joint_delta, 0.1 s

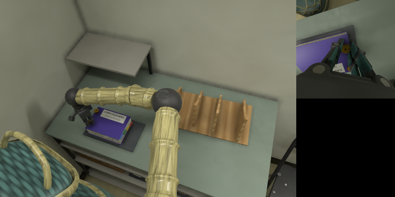R joints 91 -12 76 87 -88 -75 -51, 540 389 106, 0 1 -100, 51 86 1, 23. Torso joints 726. Base. Camera 91 -293 1213, 51 31 -80, 39 -92 -11

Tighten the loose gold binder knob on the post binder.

R500499500500497497757496 B500500500
